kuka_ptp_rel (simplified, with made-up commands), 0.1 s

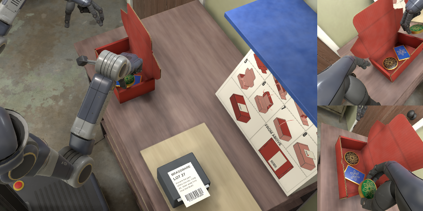R joints -26 26 -8 99 11 -88 -14, 449 65 881, 4 -3 -100, 64 76 0, 43, tips 14 18 124, 24 76 125, 6 75 126, -10 42 56, -22 42 51. L joints 83 35 -52 104 65 -97 -21, 406 335 906, -8 -24 -97, -94 34 0, 96, tips 15 12 123, 23 -106 124, 6 -106 125, -10 -40 66, -22 -39 59. Torso joints 558. Base. Camera 210 -648 1878, 24 48 -84, 90 -45 0

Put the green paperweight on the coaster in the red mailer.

R: PTP_REL {A1 -2.72, A2 2.66, A3 -1.16, A4 -4.61, A5 -1.34, A6 2.26, A7 3.18}
R: GRIP(28.0)
